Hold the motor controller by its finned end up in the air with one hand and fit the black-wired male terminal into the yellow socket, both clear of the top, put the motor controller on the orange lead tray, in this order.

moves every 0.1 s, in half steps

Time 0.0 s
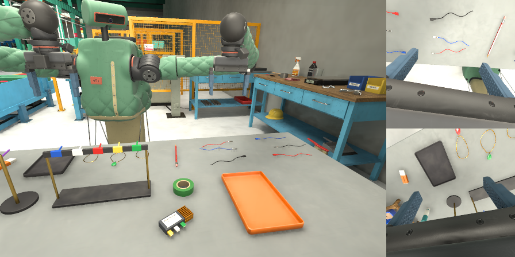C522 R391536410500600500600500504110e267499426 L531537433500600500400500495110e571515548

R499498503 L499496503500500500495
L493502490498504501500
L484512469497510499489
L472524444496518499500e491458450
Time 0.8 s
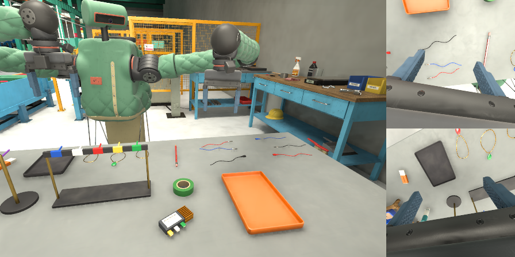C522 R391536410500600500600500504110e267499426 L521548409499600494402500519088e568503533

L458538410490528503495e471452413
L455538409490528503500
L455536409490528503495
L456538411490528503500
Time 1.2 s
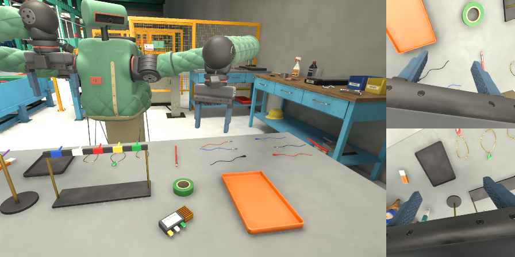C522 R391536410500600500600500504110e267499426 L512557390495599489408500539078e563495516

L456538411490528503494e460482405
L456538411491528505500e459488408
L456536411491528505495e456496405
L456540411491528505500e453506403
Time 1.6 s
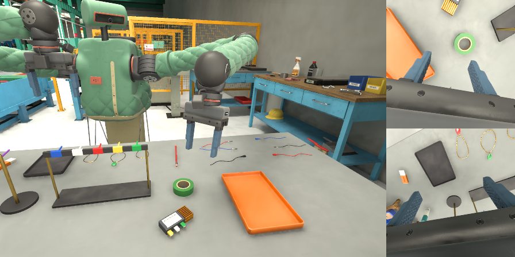C522 R391536410500600500600500504110e267499426 L504566371489598485418500557067e555493499

L454542412491528505494e449510403
L457542415491526505500e450524407
L457542415492528507495e449532409
L462540424494522506500e449530415
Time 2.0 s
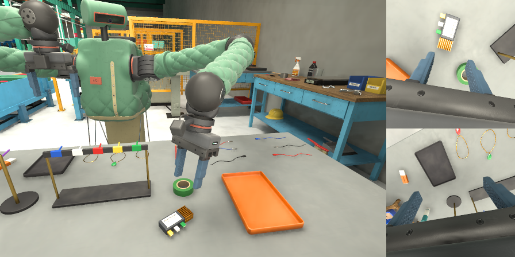C522 R391536410500600500600500504110e267499426 L495576352482597484431499572056e547496482

L469530440495514504500
L480516462
hold
hold
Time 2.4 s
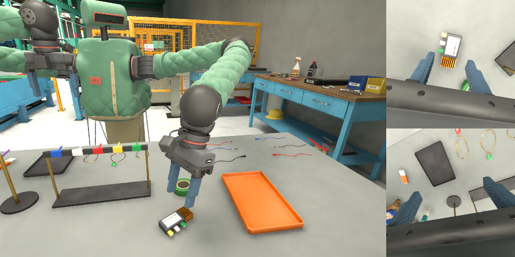C522 R391536410500600500600500504110e267498426 L492580345480597483434500575056e541498474

hold
hold
hold
L496496501
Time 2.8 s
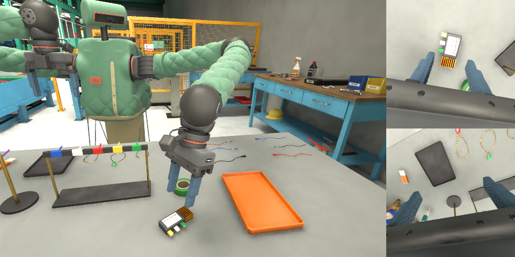C522 R391536410500600500600500504110e267499426 L492580345480597483434500575056e541498474

L497494503
R497496503
hold
hold
L499498503
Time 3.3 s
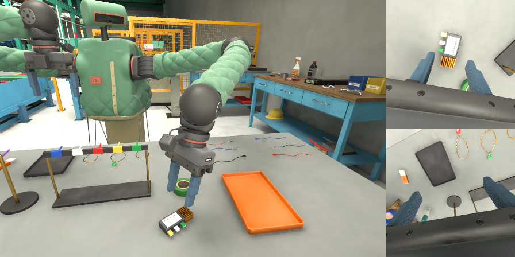C522 R391536411500600500600500505110e267498426 L492579346480597483433500575056e541498474

L502508506500502500500
L505522509
L508538512
L510546514499502498500e496526489
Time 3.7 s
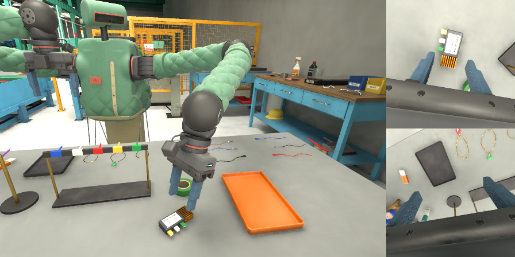C522 R391536410500600500600500504110e267499426 L493584347480596483434500575056e543501474

L507544510e490520482
L502536508
L497524505
L497518503
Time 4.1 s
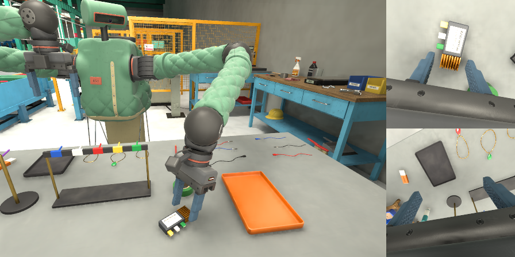C522 R391536410500600500600500504110e267499426 L495593348481597483435500576056e543503474

L499512503
L499508503
hold
hold
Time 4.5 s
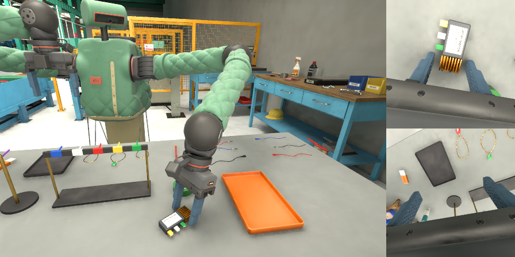C522 R391536410500600500600500504110e267499426 L495596348481597483435500576056e543505474

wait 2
L499496503500500500460
L499496503500500500460
L499496503500500500460
L499496503500500500462
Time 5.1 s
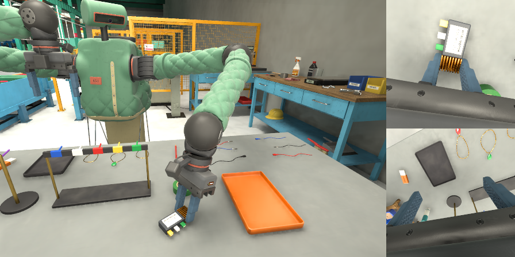C522 R391536410500600500600500504110e267499426 L495596348480597483435500576033e543505474

L499494503
L502484506
L505470511500498500500
L511452515500486500500e502486506
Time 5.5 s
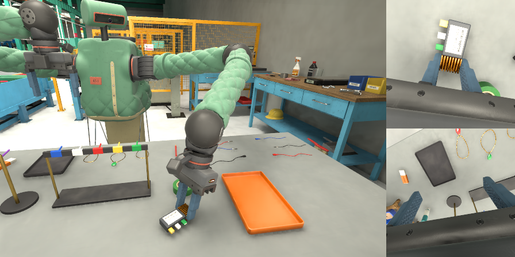C522 R391536410500600500600500504110e267499426 L495593349480597483434500575033e544504475

L515442521500472500500
R499496503 L516444526500458500500e516494524
L518452532500450500500e518502526
L518466538500448500500
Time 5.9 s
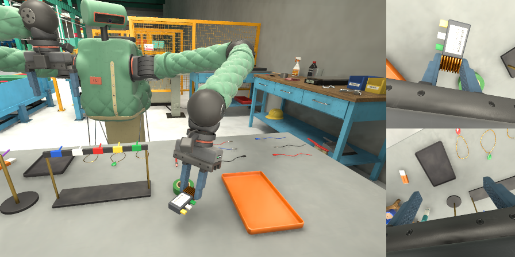C522 R391536411500600500600500504110e267499426 L499583354486597478416500555033e549500483

L516474545500448500500
L514486552500448500500e523514533
R497498503 L513490557500448500500e522520531
L514494559502446499500
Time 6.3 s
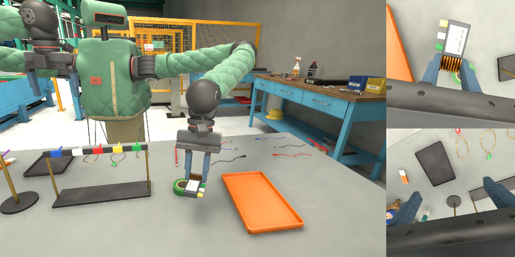C522 R391536410500600500600500504110e267499426 L502580364495596474402500519033e554501493

L511492555502446499500
L504494555500448500500
L501496556500448500500
L497498557500448500500
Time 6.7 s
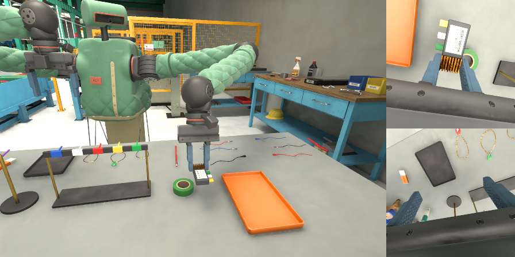C522 R391536411500600500600500504110e267499426 L504579376505597474402500480033e558502501

L490498557502448499500e506516506
L489500558502448499500e506518505
L489502558500448500500
L486506557500448500500
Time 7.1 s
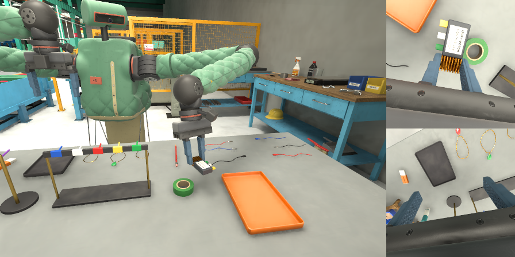C522 R391536410500600500600500504110e267499426 L502580387514597478416500445033e561504505

L485512555500446500500
L488524548502446499500e492504481
L489534539502450499500e491502478
L489540531500460500500e490506476
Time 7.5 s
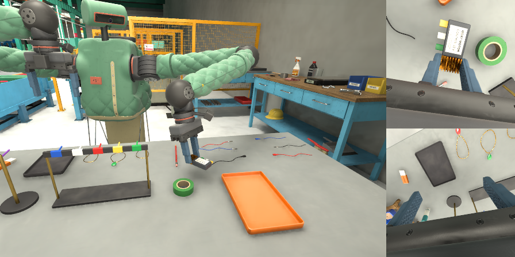C522 R391536411500600500600500504110e267499426 L500586397521597486443501418033e561505505

L491542524500474500500e494510481
L493536517500488500500
L493526513
L492514509
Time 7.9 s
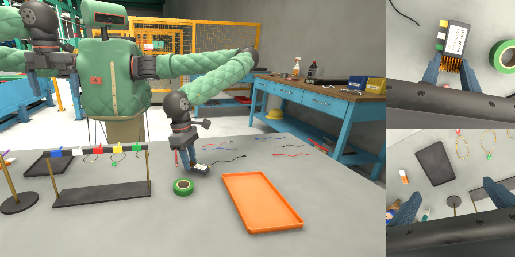C522 R391536410500600500600500504110e267499426 L499594401523597488453500412033e561507504

L494510508
hold
hold
hold
L498496501500500500523
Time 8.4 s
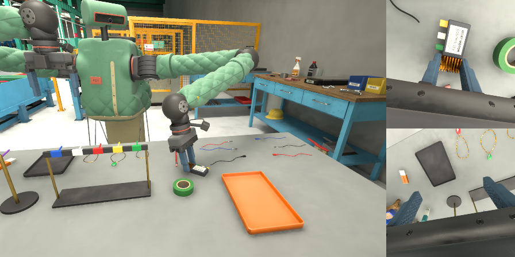C522 R391536411500600500600500504110e267499426 L498595401523597488453500412033e561508504

hold
hold
hold
R501498502500502500496 L499494503
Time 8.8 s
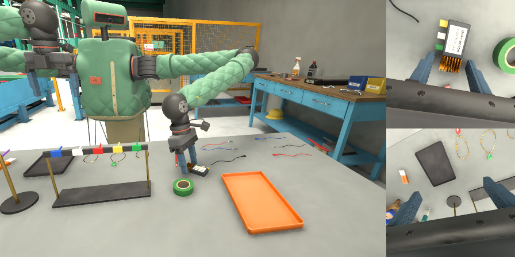C522 R391536410500600500600500504110e267499426 L498596401523597488453500412056e561508504

R518502503504510499500 L501482504
R539508503510522499492 L506466506500498500500
R563516501516534499500 L516436510501494502500
R578522501520544498496 L526414515501490504500e508486527
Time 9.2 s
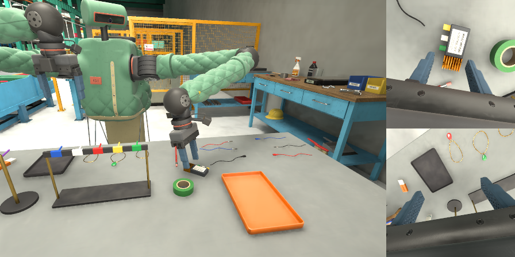C522 R399538410501600507599500490102e275500423 L500589402523597489455500411056e562507507

R587524503524548495500 L545414524502488506500e512490540
R589522502522550491495 L566430536504486505500e520504557
R586520501520548490500 L583460544504484505500e522520564
R590522501519548488496e559538482 L593478549504482505497
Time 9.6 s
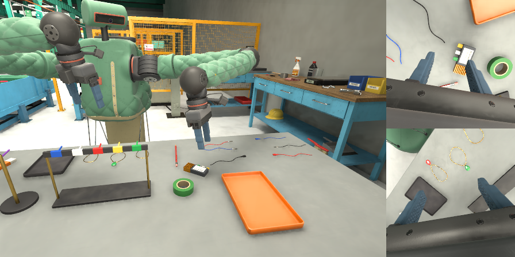C522 R418544410510597521590500456093e288505419 L513575409519598493464500407056e567508521

R592522499519550486500e556534485 L597490550502482506500
R591522497518550484496 L599490549502484506500
R591520497517548482500 L599492549502484506500
R591518495515548481496 L597490550502484506495
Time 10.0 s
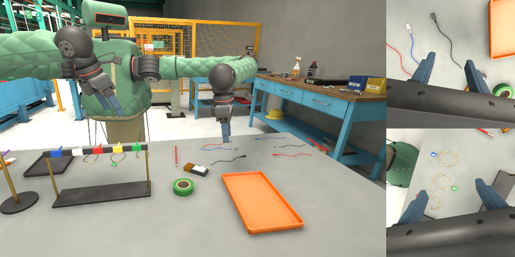C522 R437549410528592528569501427085e298512416 L534574419515599496475500403053e571518539

R592520495512550479500 L597492550502484506500
R590520493510550478496 L596492548502484506497
R592520493509548476500 L597490550502484506500
R589518489507548475496e541526496 L594490548502484506500
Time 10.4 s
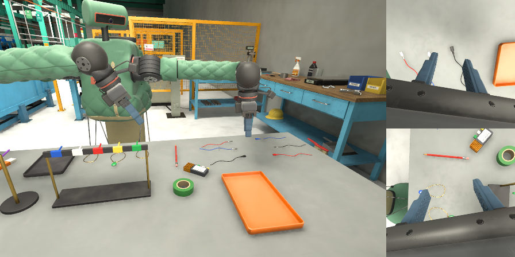C522 R458554408550584522539501408077e305519415 L555573429510599499487500401045e572526554

R589522489505550475500 L597494550502484506500e496526543
R586526488502550474495e545516497 L597500550500484506495
R580530488501548475500e543518497 L594512546500484506500
R576548487499550475496e547526498 L592532547500484506497
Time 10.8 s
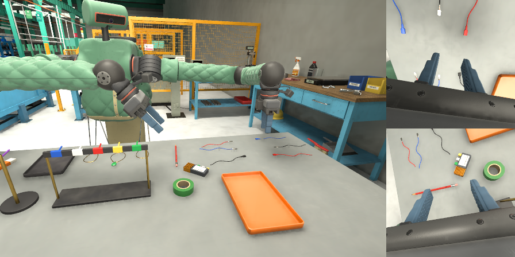C522 R476560406568573504504501400068e312521414 L575574439505600500499500400040e571534565

R567550486495548476500e552526499 L586534542500484506500
R560556490493548477496e554550500 L584538541500486506500e499506511
R551556488493546477500 L569532535501490504500e498510513
R549554489491544478496 L550522526500494500500
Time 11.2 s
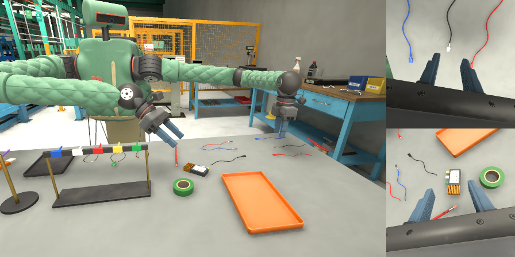C522 R490572403575562477471501404060e322529415 L593582447500600500508501400037e570537572

R543550491490536482500 L531512518
R538542495492524488500 L511502509500498500497
R524528497496512493500
hold
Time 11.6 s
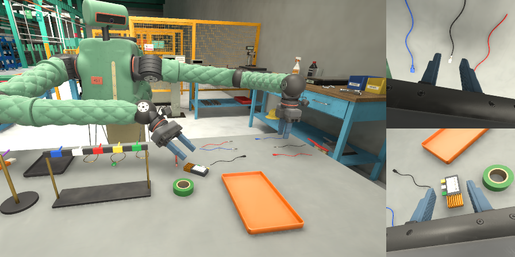C522 R498582401575554461454501411056e330548417 L597585450500600500511501401034e570539573

hold
hold
L498496501
hold
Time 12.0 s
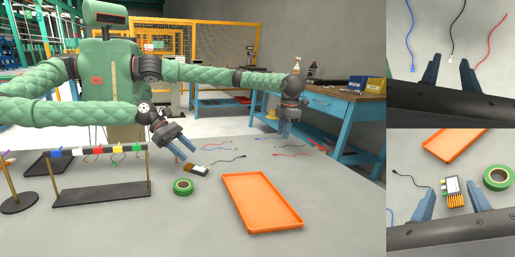C522 R498582401575553461453500412056e330549417 L597584450500600500511500401034e570538573

hold
hold
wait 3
R497494503 L497494503
hold
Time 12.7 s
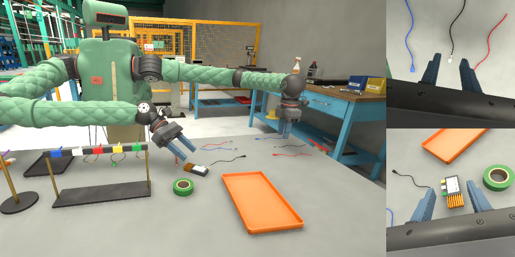C522 R498582401575553461453500412056e330549417 L597584450500600500510500401034e570538573

R497494503 L496496501
hold
hold
R504510499 L494510500499502498486
R509526495e525514505 L489526497
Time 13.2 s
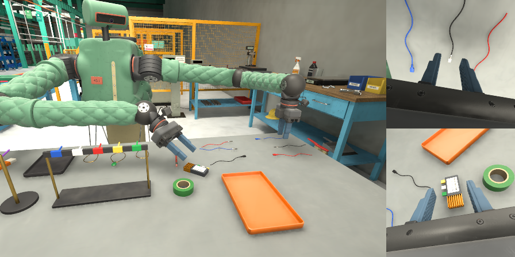C522 R498582401575553461453500412056e330549417 L597585449500600500510500401034e570538573

R511540495e525524507 L486540496
R509542495e519530509 L486542496498502501500
R504538499e519530509 L489536499
R498524501e514520506 L494524502
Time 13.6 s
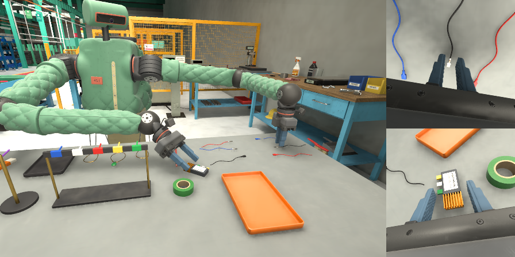C522 R501591400575553461453500412056e333554418 L594594448500600500509500400020e570538573

R497516503e512514505 L497514503
R497510503 L496508501
L496502501
hold
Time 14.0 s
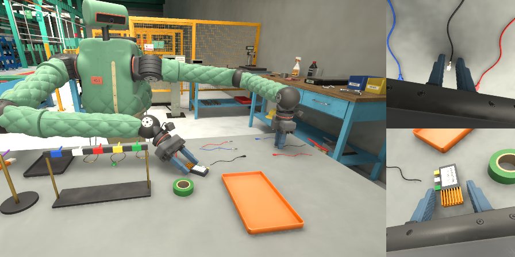C522 R500594400575553461453500412056e333556419 L594597448500600500509499400020e570538573

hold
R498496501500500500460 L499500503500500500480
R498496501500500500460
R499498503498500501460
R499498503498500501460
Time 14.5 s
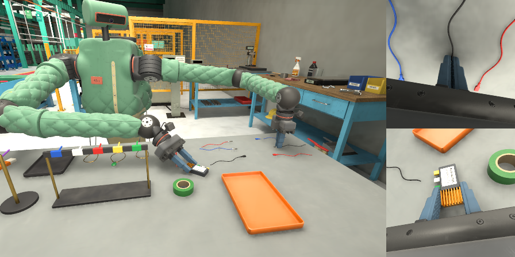C522 R500594400575553460453500412034e333556419 L594597449500600500509500400002e570538573

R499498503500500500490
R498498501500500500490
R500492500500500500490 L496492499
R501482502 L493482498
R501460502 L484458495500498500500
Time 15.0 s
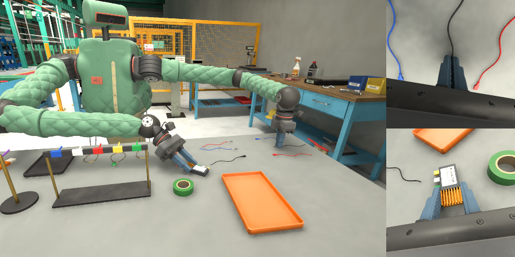C522 R501593400575553460453500412033e333555419 L594596448500600500509500400002e570538573

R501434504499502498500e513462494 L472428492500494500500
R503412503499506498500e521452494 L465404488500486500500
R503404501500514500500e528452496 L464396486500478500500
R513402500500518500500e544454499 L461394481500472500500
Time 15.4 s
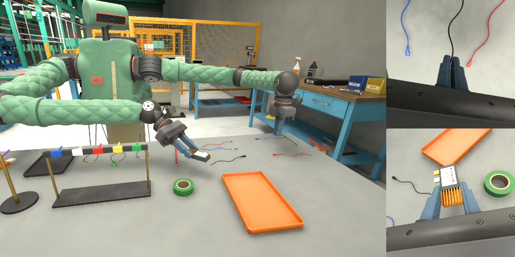C522 R501578400573553457449500414033e335546417 L588579445500600499518499402003e571536571

R526404502500520500500e562456504 L455398476500470500500
R544420505500520500500e581466511 L444416467501470502500
R563434508500522500500e602468519 L427438453501468502500
R567452508500518500500 L417462442502470499500
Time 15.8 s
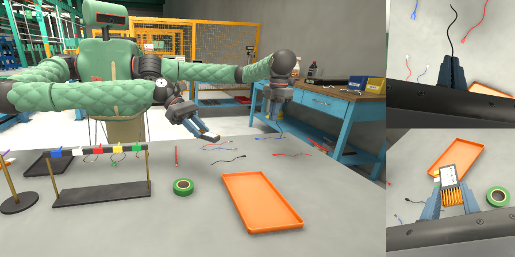C522 R511561400566553447437500422033e348537419 L576562438500600500540500408002e572531562

R559464509 L413476435502470499500
R540476507 L407482430500470500500
R516486504497500499500 L406486433498470501500
L408486432498468501500e491448417
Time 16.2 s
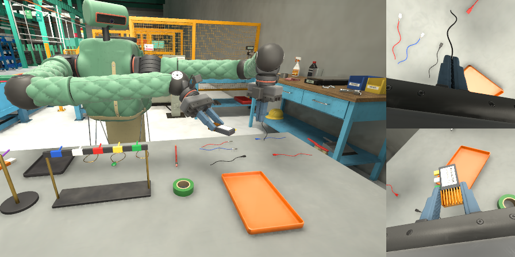C522 R520556401563553444434500425033e359534422 L558558423501600501559500419002e572521547

L412488431498468501500e487444418
L422490436498474501500e485452419
L438494448500482500500e485462431
L453498462500490500500e487470443
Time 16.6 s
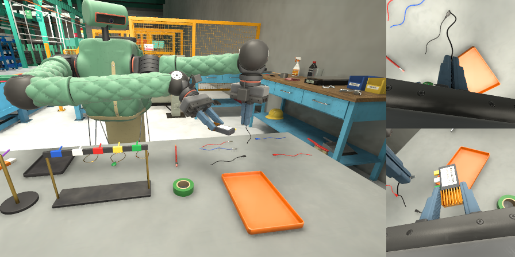C522 R520556401564553444434500425033e359534422 L542557409500600501574500432002e569511532

R499498504 L470496478498496501500
L482494489
hold
L496496501500500500500
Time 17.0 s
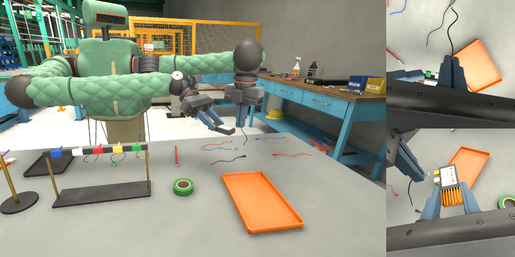C522 R520556401563553444434500425033e359534422 L538557405500600500575500434002e568509529

hold
R496496501 L496496501
hold
L496494501501500497500
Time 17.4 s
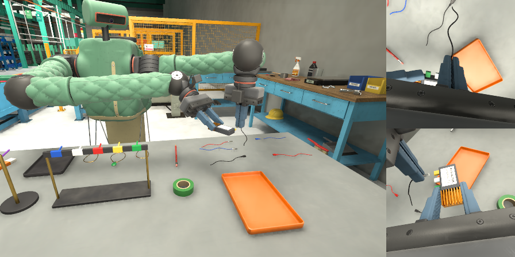C522 R520556401564553444434500425033e359534422 L538557405500600500575500434002e568509528

L496496499505500494500
L495496497508500493500
L494496495510500493500
L495496497506498494500
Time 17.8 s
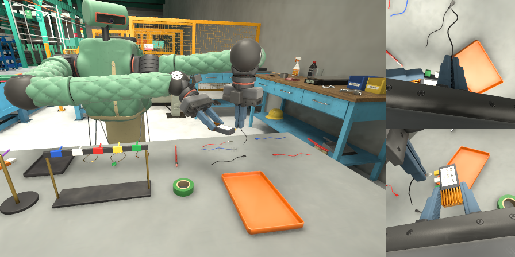C522 R520556401564553444434500425033e359534422 L538557404504600505575500434002e567507524

hold
hold
L499496504
R499496503
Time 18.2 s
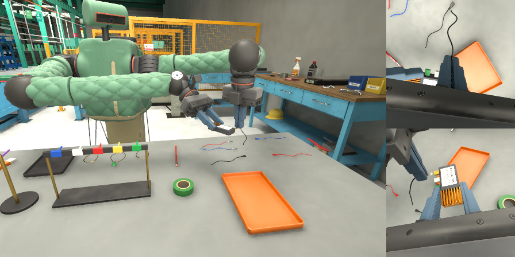C522 R520556401564553444434500425033e359534422 L537557404505600506575500434002e567506523

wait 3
R497496503
hold
L496496501502502499500
L496496499503502497500
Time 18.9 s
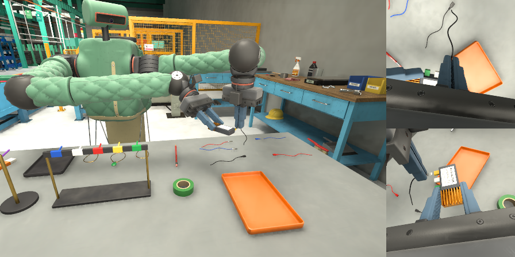C522 R520556401564553444434500425033e359534422 L537557404506600507575500434002e567506523

L496496499
L496496499501500497500
L494496500
L493496498
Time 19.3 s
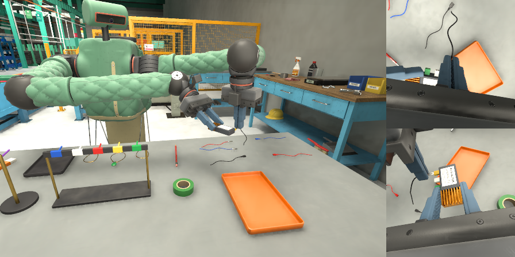C522 R520557401564553444434500425033e359534422 L537557403507599508575500434002e566505521

L492496496
hold
hold
hold
hold
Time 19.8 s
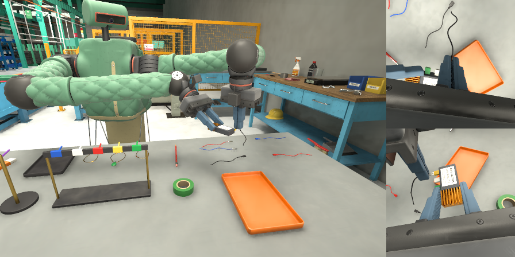C522 R520557401563553443433500426033e359534422 L536557403507599508575500434002e566505521

R502496508501494497500 L494496500
R505496511501490497500 L491496499499498503500
R506494513501488497500 L489496497497484503500
R509494516501486497500 L484494496497474503500
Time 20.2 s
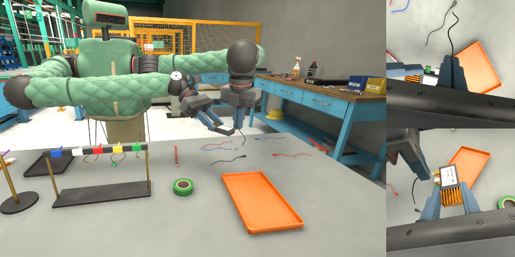C522 R520557401564553445435500424033e358534422 L536558403506599509580500440002e566505521

R510494518501486497500 L487494493497494503500
R510494520 L491494490497524503500
L493494490496538501500
L493494492496536501500e495496485
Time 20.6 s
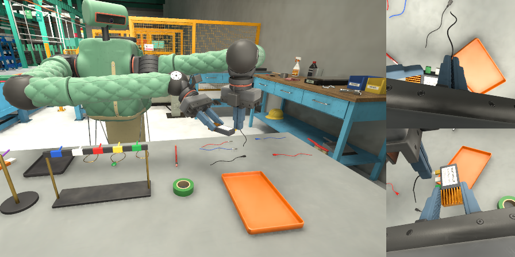C522 R520557401565553446436500423034e358534421 L536558402508599508570500429002e566505520

L488494495497508503500e496496487
L485494498497480503500e496498487
L483494499497464503500e496500487
L485494498497466503500e496498487
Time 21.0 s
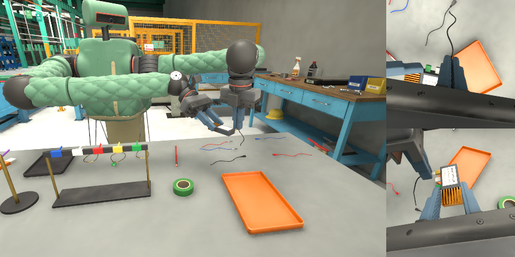C522 R520557401565553446436500423034e358534421 L536558402506599509579500439002e566505520

R510496518503488497500 L488494495497492503500e496498487
L492494494497522503500e496500489
L493494492497538503500e496500489
L493492492497536503500e496498489
